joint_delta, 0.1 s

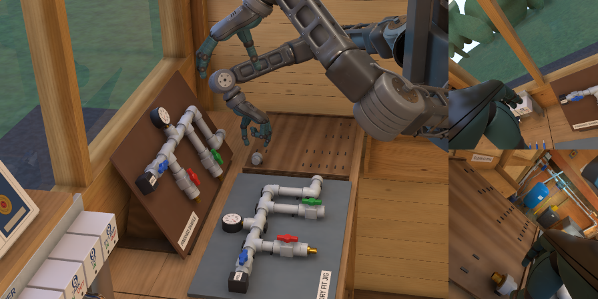R joints 58 60 -70 80 104 -105 -144, 449 -385 86, 5 14 -99, -94 33 0, 28, tips 15 17 124, 15 76 125, 6 43 74, -10 40 66. L joints 111 34 -70 88 -104 101 -129, 565 143 554, 0 0 -100, -100 0 0, 96, tips 15 12 123, 21 -106 124, 4 -106 125, -13 -107 122. Torso joints 630. Base. Camera 686 1536 1107, -6 -88 -47, -99 10 -5

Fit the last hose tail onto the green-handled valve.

R498499499501495505501499t501499500i500500500m500500500r500500500 B500500500
